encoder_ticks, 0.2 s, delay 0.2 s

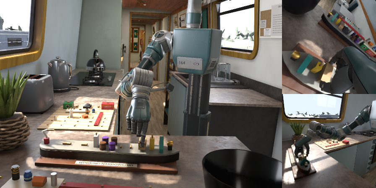R joints 46 8 -47 85 28 -74 18, 607 94 82, 1 2 -100, 85 52 2, 29, tips 16 17 124, 13 77 125, 7 44 64, -10 43 57, -22 42 52. Torso joints 812. Base. Camera 1281 546 419, -80 -56 -21, -57 82 4
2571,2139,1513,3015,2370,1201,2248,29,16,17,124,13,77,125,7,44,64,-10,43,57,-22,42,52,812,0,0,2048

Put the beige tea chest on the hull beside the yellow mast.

2561,2137,1507,2996,2363,1225,2243,14,18,49,115,19,45,116,7,45,63,-10,43,56,-22,42,51,812,0,0,2048
